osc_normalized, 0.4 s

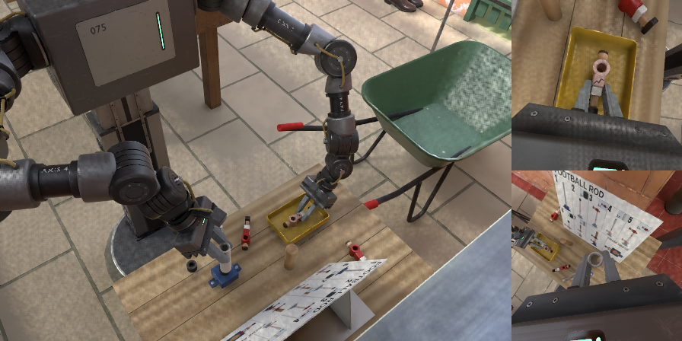R 612 -63 377, 37 38 -85, 71 -70 0, 22. L 474 309 27, -1 -56 -83, -100 2 0, 22. Base. Camera 996 -278 1169, -51 38 -77, 58 81 2

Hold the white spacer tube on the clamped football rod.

[0.000, 0.000, 0.000, 0.000, 0.000, 0.000, 1.00, 0.002, 0.001, -0.001, 0.004, -0.002, 0.005, 0.16, 0.000, 0.000, 0.000]
